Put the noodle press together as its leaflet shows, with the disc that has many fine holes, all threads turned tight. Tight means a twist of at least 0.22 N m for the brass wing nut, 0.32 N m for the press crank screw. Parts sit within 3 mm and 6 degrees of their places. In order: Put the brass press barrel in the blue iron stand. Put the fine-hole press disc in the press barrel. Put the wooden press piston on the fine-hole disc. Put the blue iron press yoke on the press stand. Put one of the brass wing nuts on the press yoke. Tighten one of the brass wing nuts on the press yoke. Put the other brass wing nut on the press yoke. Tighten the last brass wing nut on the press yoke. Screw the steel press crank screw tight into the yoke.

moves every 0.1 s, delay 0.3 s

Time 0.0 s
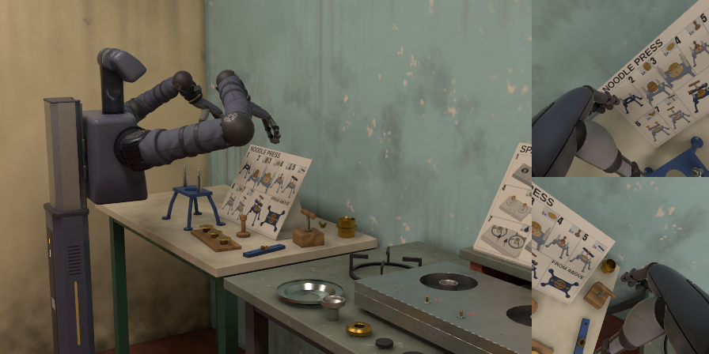C511 R490601878500600500590500543096t515488623i521606624m504606625r487607622l472604602e477580792 L449607968500600500410500457096t515512623i521394624m504394625r487393622l472396602e373589999

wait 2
Ri501500500r500489501l500498501
Ri502500500m501500500r500458494l502476507
Rm502500500r502436467l506446496
Rm502500500r503447447l507438468
Ri501500500r502475452l504460454
hold
Rl501500485
Rr500500498l501500497
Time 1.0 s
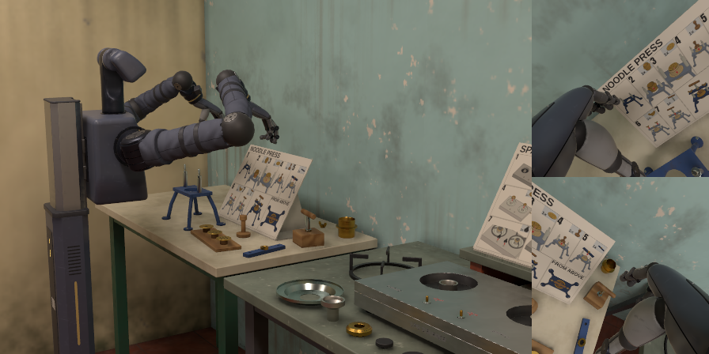C511 R490601878500600500590500543096t515488623i523606624m506606625r490540582l478542588e477580792 L449607968500600500410500457096t515512623i521394624m504394625r487393622l472396602e373589999

Rl501500498 B501500505
B503500517
Rr500500499l500500498 B505500534
R500500503l500500498 L499501502 B508500550
B510501561
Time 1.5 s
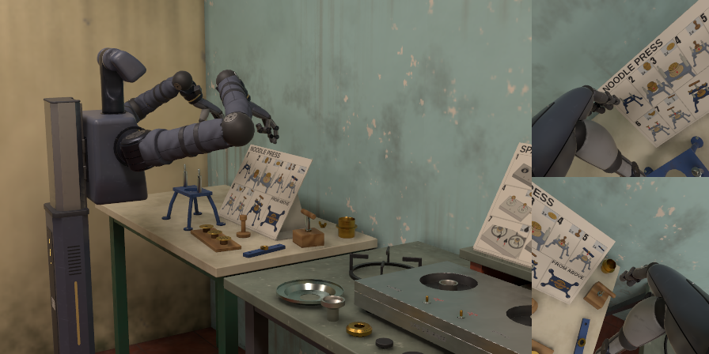C511 R490601879500600500590500544096t515488623i524605624m506606625r490540567l479539563e478580792 L449607968500600500410500456096t515512623i521394624m504394625r487393622l472396602e372589999

L499500502 B510501567
B510501568
B510501564
B509501556
B507500544
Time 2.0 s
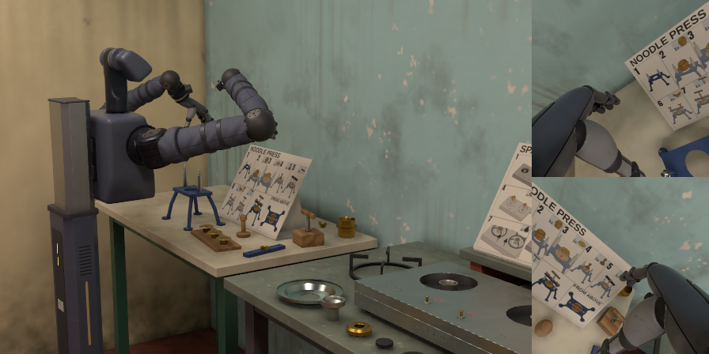C511 R490601905500600500580500560096t515488623i524605624m506606625r490540566l478539560e494580817 L433607984500600500420500440096t515512623i521394624m504394625r487393622l472396602e350589999

B505500529
B502500513
R501500497 L502499498
hold
hold
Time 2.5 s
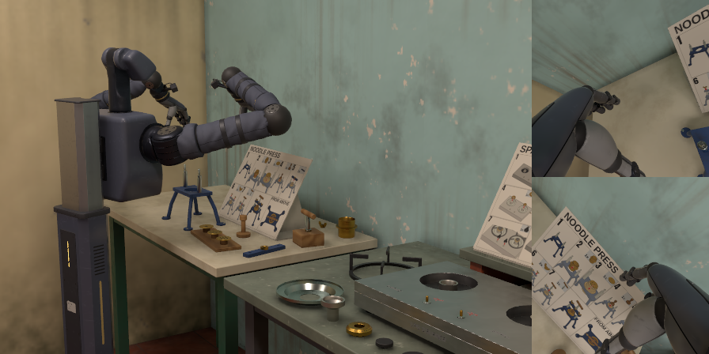C511 R485601930500600500568500574096t515488623i524605624m506606625r490540566l478539560e505580845 L413607997500600500433500426096t515512623i521394624m504394625r487393622l472396602e327589999

hold
L499501501
hold
hold
hold
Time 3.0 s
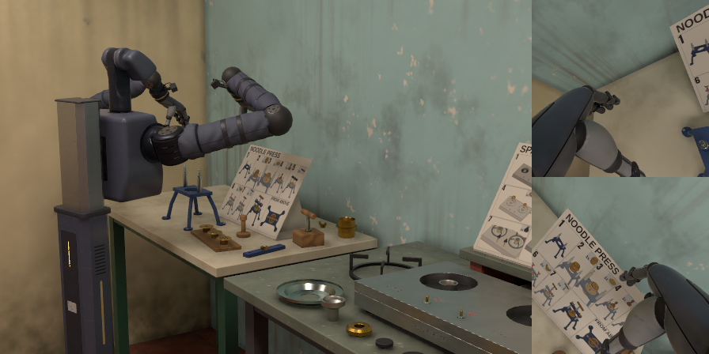C511 R485601930500600500567500574096t515488623i524605624m506606625r490540566l478539560e506580845 L413607997500600500433500426096t515512623i521394624m504394625r487393622l472396602e327589999

hold
R507502499500499500500t500504501i500493501m500496500 L496500504500501500500
R515505497500497500500t500512501i500485501m500488500 L492499509500503500500
R527508494500495500500t500511501i500486501m500488500 L486498516500506500500
R537511492500493500500t500512500i500496500m500488500 L481497521500508500500
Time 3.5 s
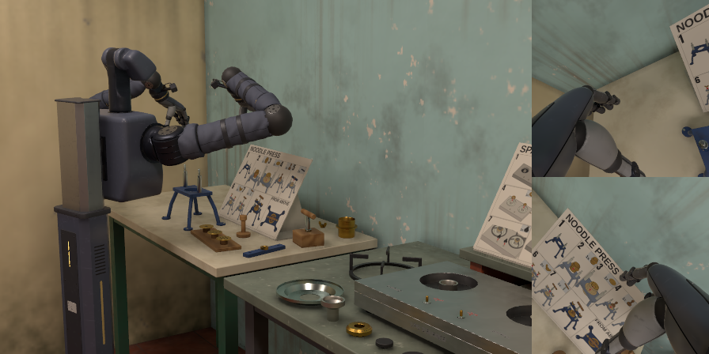C511 R485601930500600500567500574096t515488623i524605624m506606625r490540566l478539560e506581844 L413607997500600500433500426096t515512623i521394624m504394625r487393622l472396602e326590999

R544513491500492500500t500505500i500498500m500495500 L479497524500508500500
R547513490500491500500t500502500m500499500 L480497523500508500500
R549513489501491500500t500506501i500494500m500497500r500500499l501500499 L485498517500506500500
R549514488501491499500t500501500i500499500m500498500r500501500 L491498511500504500500
R547517487500491499500t500505500 L496499505
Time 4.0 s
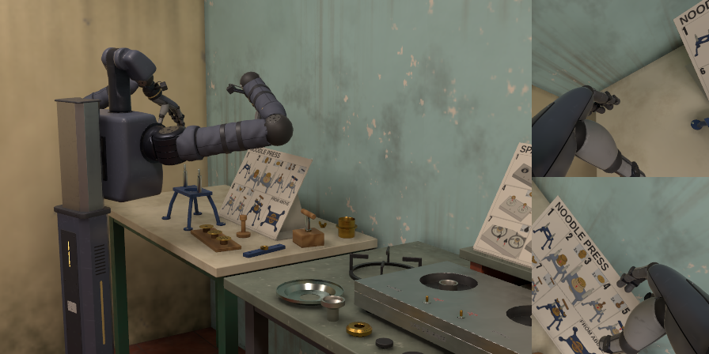C511 R501606927500600500559501581074t515502624i524592626m506592625r490540566l478539560e506588834 L406606999500600500425500434096t515512623i521394624m504394625r487393622l472396602e316592999

R544521487500490500500t500498500r500500501e496509485
R542526487500489500500e496506487
R541529487500488499500e498509492
R540530487501488499500e499511496
R539531487501488500500e501508502
